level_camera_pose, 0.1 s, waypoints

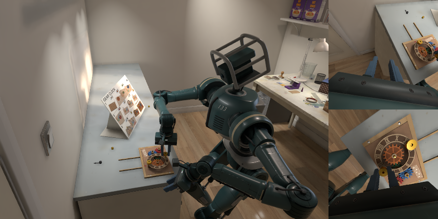R 22 768 902, -1 100 1, -100 -1 4, 22. L 32 722 644, -64 74 21, 31 0 95, 32. Base. Camera 836, 1 49 87, 100 -2 0
R506692476499600501400499504022 L508680411436574521531500595032 B500500500

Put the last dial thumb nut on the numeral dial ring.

R506692476499600501400499504000 L508680411436573522532500595032 B500501500
